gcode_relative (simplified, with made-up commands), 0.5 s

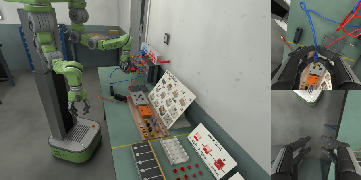R 405 -421 177, 0 0 -100, 82 57 0, 27, tips 18 -21 147, 18 21 146, -18 22 146, -18 -21 146. L 502 127 213, -2 5 -100, 69 72 2, 2, tips 18 7 147, 18 -10 148, -18 -11 146, -18 12 147. Base. Camera 836 -1011 756, -17 83 -52, 97 24 6

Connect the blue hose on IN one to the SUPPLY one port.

T1 G91 G1 X0.0 Y0.0 Z0.0 A0.0 B0.0 C0.0 S26.5
T2 G91 G1 X-6.6 Y100.6 Z32.1 A-1.8 B-0.6 C20.6 S0.0
T2 M100 (thumb) 0.0 9.8 8.4
T2 M100 (index) 0.0 -13.0 13.4
T2 M100 (middle) 0.0 -12.9 11.9
T2 M100 (ring) 0.0 12.8 12.3
